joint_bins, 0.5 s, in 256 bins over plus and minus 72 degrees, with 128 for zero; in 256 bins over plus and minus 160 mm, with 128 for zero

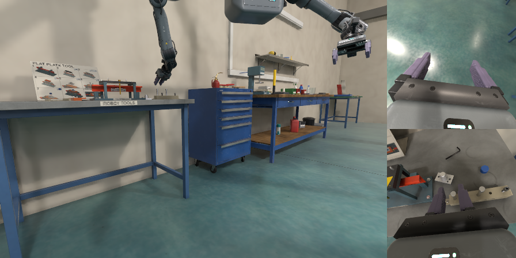R joints -13 79 -98 97 -36 -38 84, -293 -585 979, -70 -40 -59, -50 87 0, 31. L joints 17 58 -53 105 -19 -9 -141, 478 187 1028, 53 -58 -62, -80 -59 -12, 94. Torso joints 652. Base. Camera 1167 -605 869, -97 19 -16, 19 98 -1

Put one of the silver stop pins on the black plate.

127 122 128 120 130 131 126 85 128 128 128 128 128 128 128 255 128 128 128 128
